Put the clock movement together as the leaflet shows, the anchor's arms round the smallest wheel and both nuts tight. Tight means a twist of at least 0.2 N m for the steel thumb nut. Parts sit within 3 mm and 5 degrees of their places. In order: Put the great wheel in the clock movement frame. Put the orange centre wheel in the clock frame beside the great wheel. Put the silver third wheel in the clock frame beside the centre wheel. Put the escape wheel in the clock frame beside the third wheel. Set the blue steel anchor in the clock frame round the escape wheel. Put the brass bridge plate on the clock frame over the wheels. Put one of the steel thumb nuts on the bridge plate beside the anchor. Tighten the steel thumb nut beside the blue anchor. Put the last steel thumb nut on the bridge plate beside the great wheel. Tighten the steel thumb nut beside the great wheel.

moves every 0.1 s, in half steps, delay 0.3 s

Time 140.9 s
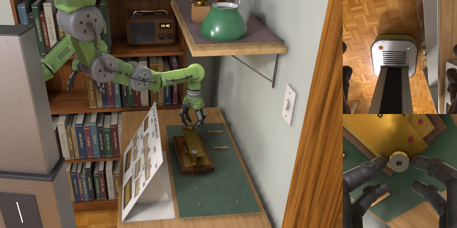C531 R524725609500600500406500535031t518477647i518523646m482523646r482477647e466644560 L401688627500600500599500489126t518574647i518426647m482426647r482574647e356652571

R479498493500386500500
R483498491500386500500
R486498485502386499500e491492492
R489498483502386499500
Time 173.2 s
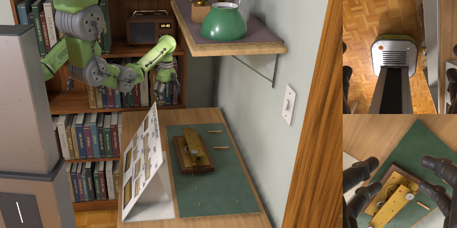C531 R495699625500600500571500570050t518467647i518533647m482533646r482467646e451646561 L401687627500600500599500489126t518574647i518426647m482426647r482574647e356652571

hold
hold
hold
hold
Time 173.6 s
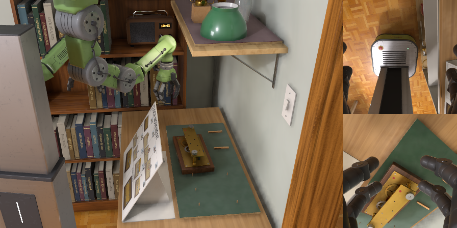C531 R495699625500600500571500570050t518467647i518533647m482533646r482467646e451646561 L401687627500600500599500489126t518574647i518426647m482426647r482574647e356652571

done
